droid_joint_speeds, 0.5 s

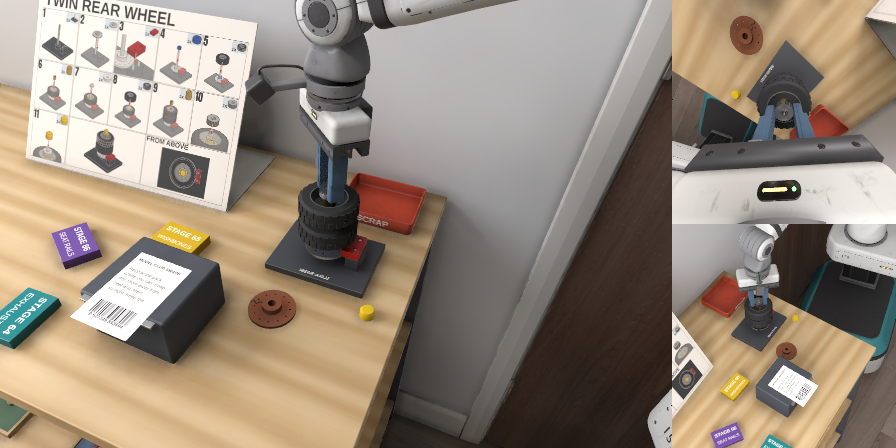R joints 20 33 79 0 68 128, 630 -206 135, 0 0 -100, 54 -84 0, 26. Torso joints 317. Camera 553 304 492, 10 -77 -63, -99 -17 4

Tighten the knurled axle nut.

[0.00, 0.01, 0.00, 0.00, 0.01, 1.21, 0.63, 0.000]
